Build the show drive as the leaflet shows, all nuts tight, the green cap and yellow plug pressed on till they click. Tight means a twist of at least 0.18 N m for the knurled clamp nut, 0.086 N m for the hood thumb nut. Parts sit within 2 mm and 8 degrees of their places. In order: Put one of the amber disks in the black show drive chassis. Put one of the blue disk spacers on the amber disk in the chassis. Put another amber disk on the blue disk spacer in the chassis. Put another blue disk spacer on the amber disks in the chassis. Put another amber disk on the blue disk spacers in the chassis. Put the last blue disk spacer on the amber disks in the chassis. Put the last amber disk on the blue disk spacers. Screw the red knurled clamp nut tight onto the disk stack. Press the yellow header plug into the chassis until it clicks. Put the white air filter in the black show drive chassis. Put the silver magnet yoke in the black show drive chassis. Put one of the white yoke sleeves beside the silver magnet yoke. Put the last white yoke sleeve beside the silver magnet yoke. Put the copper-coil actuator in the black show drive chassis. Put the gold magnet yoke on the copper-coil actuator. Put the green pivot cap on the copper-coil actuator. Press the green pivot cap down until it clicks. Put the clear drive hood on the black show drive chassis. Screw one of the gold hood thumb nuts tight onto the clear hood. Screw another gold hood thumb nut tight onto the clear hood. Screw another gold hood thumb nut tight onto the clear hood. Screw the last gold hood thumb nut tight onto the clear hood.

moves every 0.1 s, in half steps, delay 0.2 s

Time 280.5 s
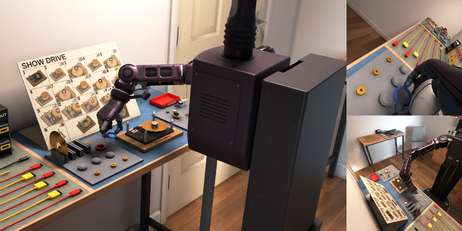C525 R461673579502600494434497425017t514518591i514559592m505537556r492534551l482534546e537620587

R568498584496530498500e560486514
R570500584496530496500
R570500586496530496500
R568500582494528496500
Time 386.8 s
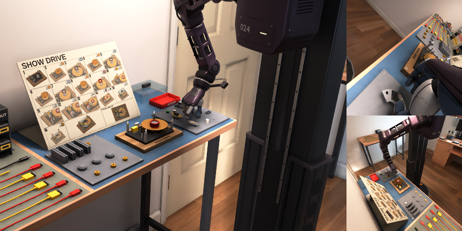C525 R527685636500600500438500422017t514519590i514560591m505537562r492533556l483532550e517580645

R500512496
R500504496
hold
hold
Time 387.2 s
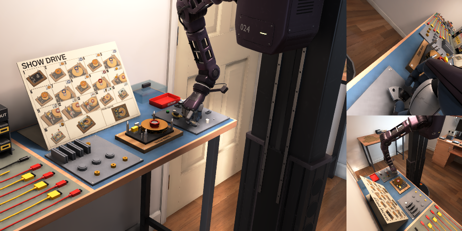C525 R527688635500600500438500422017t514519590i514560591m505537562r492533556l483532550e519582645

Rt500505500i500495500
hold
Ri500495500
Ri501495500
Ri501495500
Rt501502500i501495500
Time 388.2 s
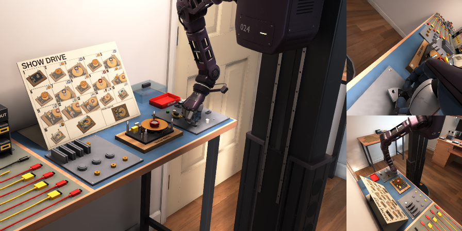C525 R527688635500600500438500422006t514525591i515550592m505537562r492533556l483532550e519582645

Rt501504497i501496497m500500497r500500498l500500498
Rt500504498r500500497
Rt500505498i501495498m500500497l501500498
Rm500500497r500500498l501500498
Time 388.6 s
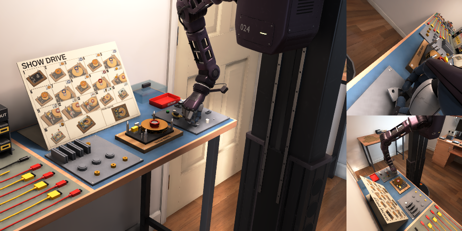C525 R527688635500600500438500422006t515525590i515550591m505537560r492533554l482532549e519582645

Rr500500498
Rm500500497r500500498l500500498
R500496498
R500490498m500500498r500500498l500500498
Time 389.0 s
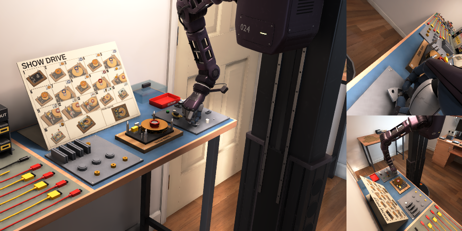C525 R527688635500600500438500422006t515525590i516550592m505537557r492533551l483533546e519582645

R498484498m500500498r500500498
R498480498
R500484498
Rm500501499r500501499l500501499
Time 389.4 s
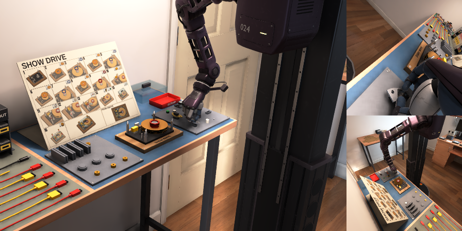C525 R527686635500600500438500422006t515525590i516550592m505537554r492533549l482533545e518581645

hold
hold
R500482496
R500460496i500494497r499501499l500501499
R492436492500504498500
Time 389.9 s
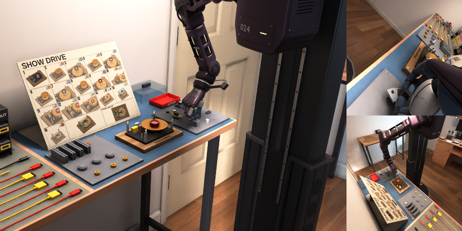C525 R527684635500600500438500422006t515525590i516550592m505538553r492534548l482534544e516579646

R480428482500508498500
R454444464500518494500
R430472446502528492500r500501499l500501500
R414490436502536490500
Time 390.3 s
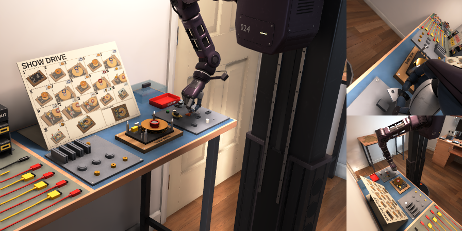C525 R525672634501600500435501424006t515525591i515550592m505538553r491535548l482534543e507568646

R414496436502536488500
R414498436502538488500
R414498436502536490500
R414500436502536490500
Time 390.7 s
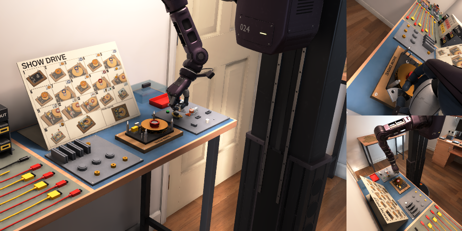C525 R508670622509600501419508442006t515525591i515550592m505538553r491536547l482535543e498563642

R414500438502536490500
R414500438502536490500
R420500442502534490500
R436512454502528492500
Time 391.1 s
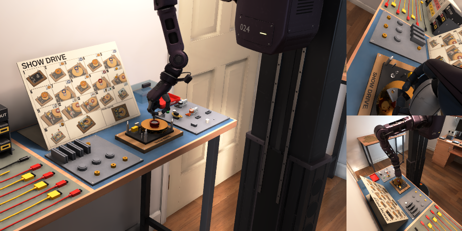C525 R493670611515599499409514461006t515525591i515550592m505538553r491536547l482535543e494561640

R456526466502522494500
R478538480
R492542492500504498500
R502528498
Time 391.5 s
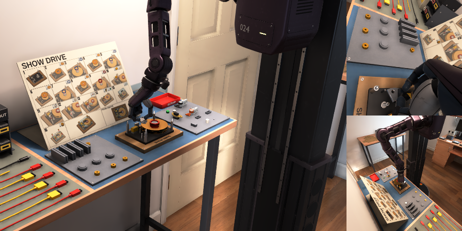C525 R480672601521598497404520480006t515525591i515550592m505538553r491536547l482535543e493565639

hold
hold
hold
R500506498500498500500
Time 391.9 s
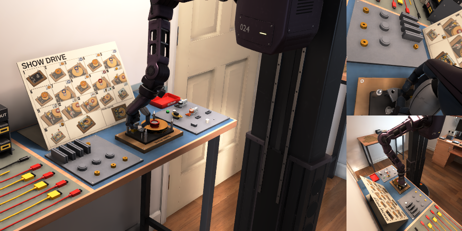C525 R479678600522598496404521481006t515525591i515550592m505538553r491536547l482535543e496572638

R500512498500494498500
R500512498
R500508498
R500504498
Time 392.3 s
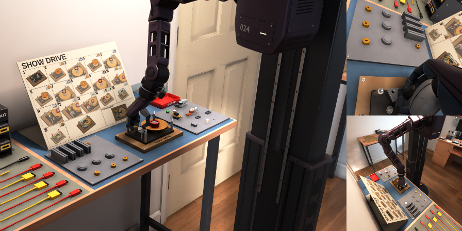C525 R479680600523597497405521479006t515525591i515550592m505538553r491536547l482535543e496573638

hold
hold
Rt500504499i501496498
Rt500501499i500498499
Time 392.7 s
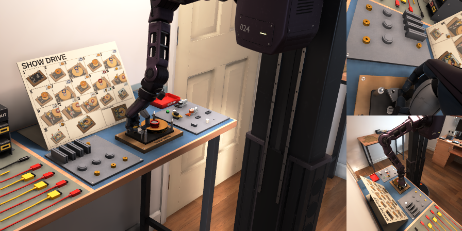C525 R479681600523597497405521479006t515525591i515550592m505538553r491536547l482535543e497574638

Rt500499500i500501500
Rt500497500i500504500
Rt499494500i499506500
Rt500497500i499507500m500499504r500500503l501498502
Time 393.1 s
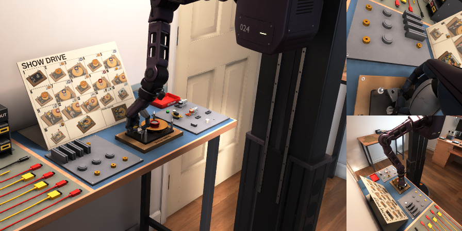C525 R479681600523597497405521479008t515524591i515551592m505538553r491536547l482535543e497574638

Rt500499500i499504500m500500505r500499503l500499502
Rm500500505r500498506l500499504
Rm500500505r500500504
R498498498m500499504r500500503l501498503
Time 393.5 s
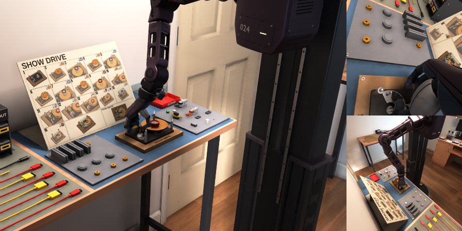C525 R479681600523597497405521479014t514521591i514557592m505538557r491535550l482534545e497574638

Rm500499503r500500502l501499503
hold
Rr500500502
Rr500500501l500500501
hold
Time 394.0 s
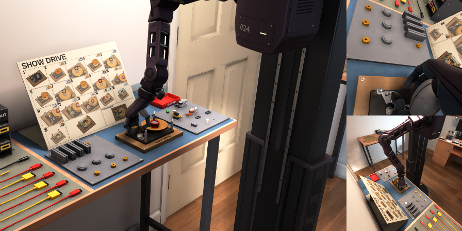C525 R479680600523597497405521479013t514521591i514557592m505537562r492534555l482533549e496573638

hold
R500488496
R502476496
R502468498
R500470498
R498480498
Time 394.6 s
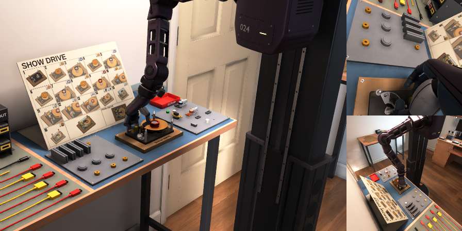C525 R479677600523597497405521479013t514521591i514557592m505537562r492534555l482533550e495571638

hold
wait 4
Rt500498503i499504504
Rt500490510i498513511
Rt499478513i498524512
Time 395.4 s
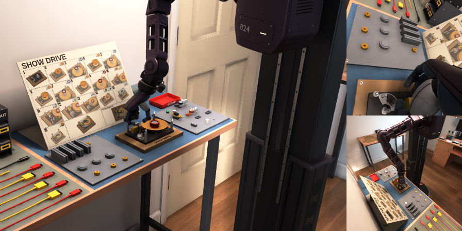C525 R479674600523597497405521479013t514521591i514557592m505537562r492534555l482533550e494567638

Rt500474509i500524507
Rt499479503i501518501
hold
Rt499495499
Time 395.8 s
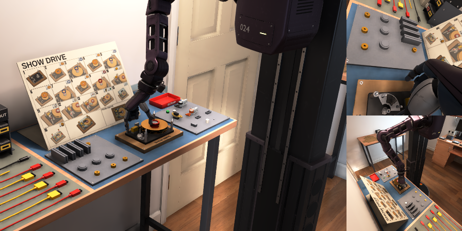C525 R479674600523597497405521479050t514497604i512584605m505537562r492534555l482533550e494567638

hold
R502494498t500509501i500495502
R504476504500498500500t500516501i500488501
R508458514500498502500i500489501
R522464544500494506500t500511500i500488500
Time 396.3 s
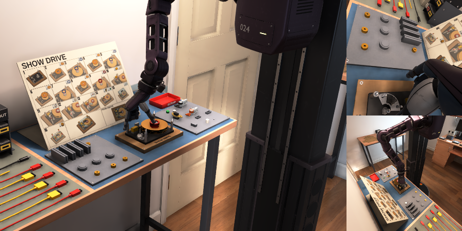C525 R479674600523597497405521479058t513491604i513588604m505537562r492534555l482533550e494567638

R536484572500490508500t500513500i500488500
R546496590500488508500t500514500i500487500
R548498594500488510500t500512500i500488500
R550498594500488510500t500508500i500489500
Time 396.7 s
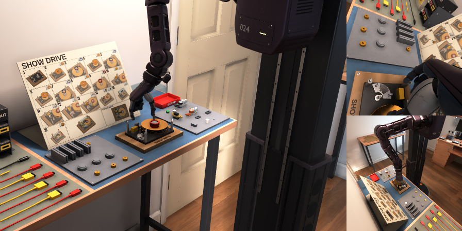C525 R483668609519598498405518475033t513509605i513572605m505537562r492534555l482533550e491558638

R550500594500488510500t500501499i500496499
R550500592500488510500t500501500i500496500
R548500592500488510500t500502499i500497499
R548500590500488510500t500507499i500492499m500500498r500500498l500500498
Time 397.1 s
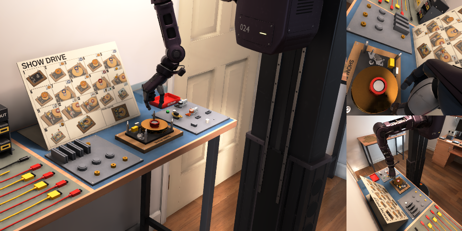C525 R493668631512599499407511466015t513520604i513559605m505537562r492534555l482533550e494558640

R548500592500488510500t500501500i500499500m500500501r500499500l501500500
R548500592502488510500t500504500i500497500m500500499r500500499l500500499
R544500586502490510500t500499500i500501500m500500501r500500501l500500501
R536512568502492508500t500505499i500495499m500500499r500500499l500500499
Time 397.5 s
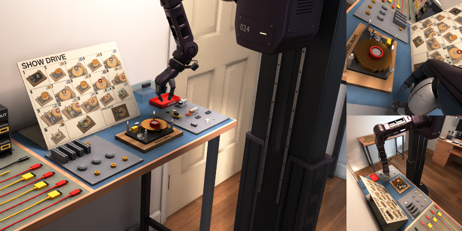C525 R502668648506600499409505459008t513524604i513554604m505537561r492534554l482533549e499563643

R526524548500494506500t499498501i499502501m500500501r500500501l500500501
R512536522
R502538506
R498526498
